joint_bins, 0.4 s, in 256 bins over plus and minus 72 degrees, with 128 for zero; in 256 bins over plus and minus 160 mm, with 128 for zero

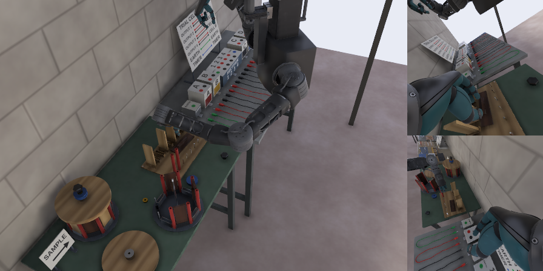R joints 75 100 -26 130 129 -102 48, 252 -320 496, -38 28 -88, 92 6 -38, 13, tips 15 27 125, 15 66 126, 6 43 74, -10 40 66. L joints 70 29 -70 75 108 -90 -80, 531 90 197, -1 0 -100, 56 83 -1, 22, tips 15 -28 124, 24 -65 125, 6 -65 125, -10 -40 66. Torso joints 385. Base. Camera 669 1364 1434, -14 -69 -71, -97 25 -6

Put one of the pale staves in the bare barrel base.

128 128 128 128 128 128 128 34 128 128 128 128 128 128 128 128 128 128 128 128 135 94 125 92 124 125 116 58 128 128 128 128 128 128 128 128 128 128 128 128 128 128 128 128
